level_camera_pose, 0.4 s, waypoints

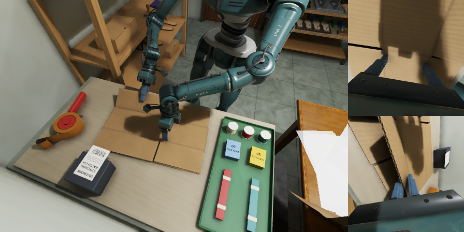R -151 618 551, -22 67 -71, -19 -74 -64, 13. L -25 645 399, -1 100 0, 32 1 95, 93. Base. Camera 682, -1 81 59, 100 1 0
R462654388478567429481426436013 L494661350499600500532501595093 B500500500

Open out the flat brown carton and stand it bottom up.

R462654387479567429481426436000 L494664350500600499534501594094
